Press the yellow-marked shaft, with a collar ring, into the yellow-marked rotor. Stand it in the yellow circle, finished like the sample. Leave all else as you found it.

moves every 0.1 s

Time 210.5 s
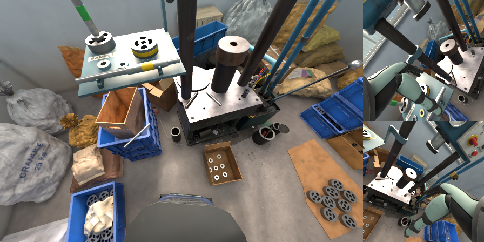C561 R589504284500600500506500600081t513490603i518589604m503590605e628510225 L499514319500600500494500400081t513510603i518411604m503410605e428498287 E504538

R499498499 L499498499
B500498500
B500494501
B501487502
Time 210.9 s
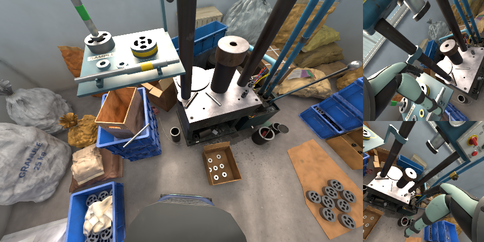C561 R589503284500600500506500600081t513490603i518589604m503590605e629510225 L499514320500600500494500400081t513510603i518411604m503410605e428498287 E504538

B501480502
B502474503
R502499498 B502468504
B502463505
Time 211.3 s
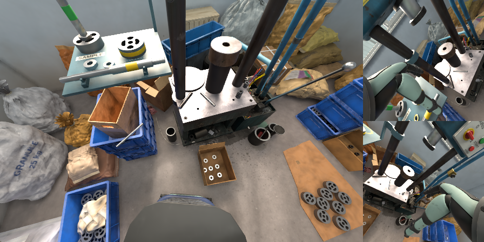C561 R589503284500600500506500600081t513490603i518589604m503590605e627510225 L499514320500600500494500400081t513510603i518411604m503410605e427498287 E504538

B503457505
B503452506
B503448506
B504443507
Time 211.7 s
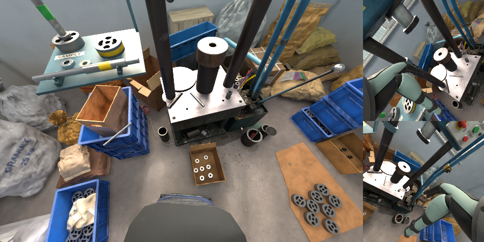C561 R589503284500600500506500600081t513490603i518589604m503590605e626510225 L499514320500600500494500400081t513510603i518411604m503410605e426498287 E504538

B504439508
B504437508
B504434508
B504431508
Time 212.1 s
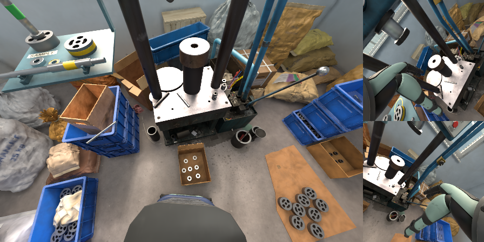C561 R589503284500600500506500600081t513490603i518589604m503590605e625510225 L499514320500600500494500400081t513510603i518411604m503410605e425498287 E504538

B504430508
B505429509
L499499499 B505429509
B505430509
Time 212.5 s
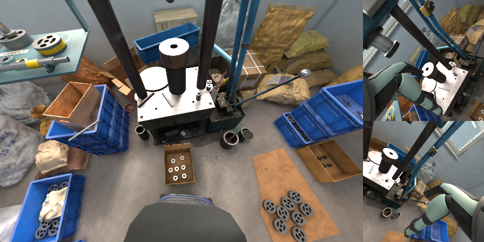C561 R589504284500600500506500600081t513490603i518589604m503590605e625510225 L499514320500600500494500400081t513510603i518411604m503410605e424498287 E504538

B504430508
B504431508
B504434508
B504436508
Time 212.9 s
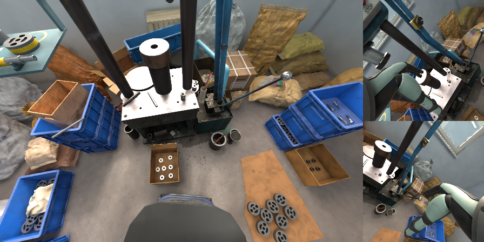C561 R589504284499600500506500600081t513490603i518589604m503590605e625510225 L498514320500600500494500400081t513510603i518411604m503410605e424498287 E504538

B504439508
B504443507
B504447506
B503451506
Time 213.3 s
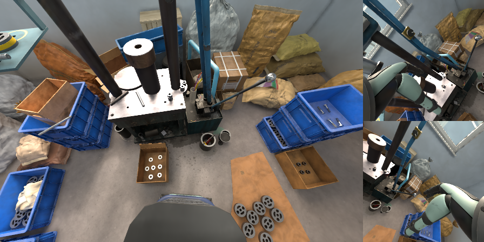C561 R589504284500600500506500600081t513490603i518589604m503590605e625510225 L498514320500600500494500400081t513510603i518411604m503410605e425498287 E504538

B502457506
B502462505
B502467504
B502473503
